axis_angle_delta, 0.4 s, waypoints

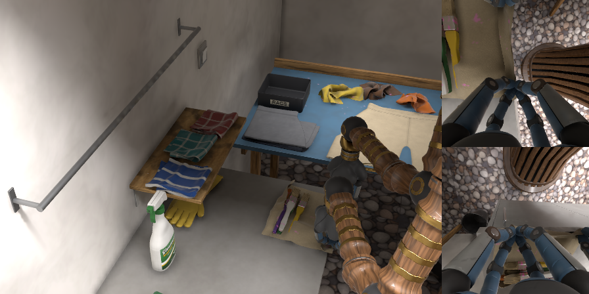R 350 -255 938, 0 13 -99, 65 75 10, 3, tips 0 -11 180, 12 0 180, -1 12 180, -10 -1 178. L 349 -64 940, -1 -28 -96, -78 -60 18, 0, tips 0 10 178, 13 0 178, 2 -6 176, -9 0 178. Base. Camera 279 1205 2206, 27 -76 -59, -95 -32 -1

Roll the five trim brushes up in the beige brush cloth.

right position: -2.2 0.1 -1.1; rotation: 0.23 0.55 0.80 0.1; gripper: 0.0; thumb: 0.0 2.6 -1.8; index: -3.8 -0.1 -2.8; middle: 0.1 -3.6 -2.7; ring: 3.4 0.1 -2.7
left position: -2.4 0.1 -1.0; rotation: 0.54 0.76 -0.37 0.1; thumb: 0.0 -2.3 -1.6; index: -3.4 0.0 -2.5; middle: -0.2 2.7 -2.1; ring: 3.3 0.1 -2.5
